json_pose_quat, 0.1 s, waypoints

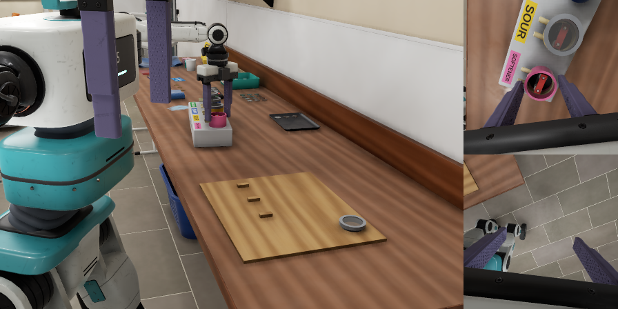R 357 -362 392, 0 0 -100, 0 -100 0, 128. L 185 627 97, 1 0 -100, 63 78 1, 66. Base. Camera 574 -839 531, -21 91 -35, 97 23 1
{"right": {"position": [0.357, -0.362, 0.392], "rotation": [0.000, -1.000, 0.000, 0.000], "gripper": 0.128}, "left": {"position": [0.185, 0.627, 0.097], "rotation": [0.002, 0.333, 0.943, 0.002], "gripper": 0.066}, "base": [0.000, 0.000, 0.000]}

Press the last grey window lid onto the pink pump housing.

{"right": {"position": [0.357, -0.361, 0.392]}, "left": {"position": [0.185, 0.627, 0.107], "rotation": [0.001, 0.339, 0.941, -0.002]}}
